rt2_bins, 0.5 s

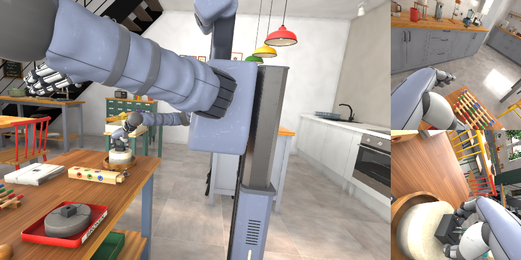R 553 -332 99, 4 -46 -88, 100 4 2, 44, tips 15 15 125, 24 74 126, 6 75 126, -10 43 56, -22 42 51. L 471 193 431, 75 -30 -58, -37 -93 0, 96, tips 15 12 123, 21 -106 124, 4 -106 125, -13 -107 122, -28 -104 102. Base. Camera 54 682 436, 9 -98 -19, -99 -10 8

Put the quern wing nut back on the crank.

0 114 149 161 146 131 136 125 128 127 128 128 130 128 128 130 128 128 126 133 128 126 131 128 128 128 128 128 128 0 128 128 128 128 128 128 128 128 128 128 128 128 128 128 128 128 128 128
